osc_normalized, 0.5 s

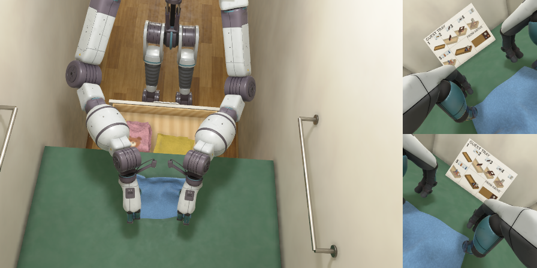R 825 -93 869, 4 1 -100, 100 8 4, 36, tips 22 29 153, 30 86 154, 6 86 154. L 820 102 869, 4 0 -100, -100 7 -4, 37, tips 21 -29 154, 30 -86 155, 6 -87 154. Base. Camera 1249 18 2385, -46 9 -88, -2 99 11

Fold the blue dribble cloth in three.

[-0.076, 0.017, -0.163, 0.023, 0.018, 0.031, 0.38, 0.000, 0.000, 0.000, 0.000, 0.000, 0.000, 0.000, 0.000, 0.000, -0.132, 0.033, -0.167, -0.020, 0.014, -0.035, 0.38, 0.000, 0.000, 0.000, 0.000, 0.000, 0.000, 0.000, 0.000, 0.000, 0.000, 0.000, 0.000]
